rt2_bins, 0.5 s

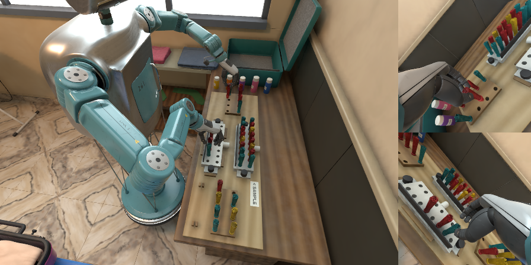R 396 -76 941, 0 0 -100, 98 22 0, 29, tips 14 24 124, 21 68 125, 4 68 125. L 443 301 971, 0 0 -100, -98 19 0, 12, tips 16 -33 124, 21 -60 126, 3 -60 125. Base. Camera 454 -644 1628, -12 66 -74, 98 17 -1

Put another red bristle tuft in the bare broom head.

0 167 60 136 128 128 128 173 129 128 128 128 128 128 128 128 128 110 38 137 128 128 128 255 128 128 128 128 128 128 128 128 128 128 128 128
